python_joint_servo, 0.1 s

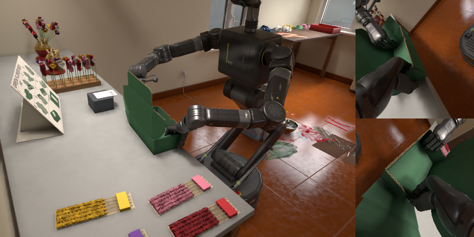R joints 75 29 -75 69 86 -63 -58, 601 -128 803, 23 -19 -95, 5 98 -19, 0, tips 15 38 124, 21 50 125, 5 50 125, -12 48 121, -26 49 109. L joints 60 32 -54 72 89 -73 -69, 548 143 778, 10 -1 -99, 5 100 -1, 7, tips 14 -37 123, 21 -58 124, 5 -61 124, -12 -62 121, -28 -60 109. Torso joints 245. Base. Camera 1107 875 1439, -52 -69 -50, -82 57 6
right.servo_j([1.307, 0.501, -1.303, 1.198, 1.497, -1.096, -1.017])
right.gripper.move(0.000)
right.move_thumb(0.015, 0.038, 0.124)
right.move_index(0.021, 0.050, 0.125)
right.move_middle(0.005, 0.050, 0.125)
right.move_ring(-0.012, 0.048, 0.121)
right.move_little(-0.026, 0.049, 0.109)
left.servo_j([1.039, 0.554, -0.948, 1.249, 1.558, -1.270, -1.210])
left.gripper.move(0.007)
left.move_thumb(0.014, -0.037, 0.123)
left.move_index(0.021, -0.058, 0.124)
left.move_middle(0.005, -0.061, 0.124)
left.move_ring(-0.012, -0.062, 0.121)
left.move_little(-0.028, -0.060, 0.109)
torso.move(0.245)
base.move(0.000, 0.000, 0.000)

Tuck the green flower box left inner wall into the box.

right.servo_j([1.305, 0.489, -1.307, 1.178, 1.505, -1.105, -1.026])
right.move_thumb(0.018, 0.076, 0.103)
right.move_index(0.018, 0.022, 0.108)
right.move_middle(0.004, 0.046, 0.124)
right.move_ring(-0.012, 0.046, 0.120)
right.move_little(-0.034, 0.050, 0.109)
left.servo_j([1.041, 0.556, -0.934, 1.256, 1.577, -1.278, -1.205])
left.gripper.move(0.000)
left.move_thumb(0.014, -0.038, 0.123)
left.move_index(0.021, -0.057, 0.124)
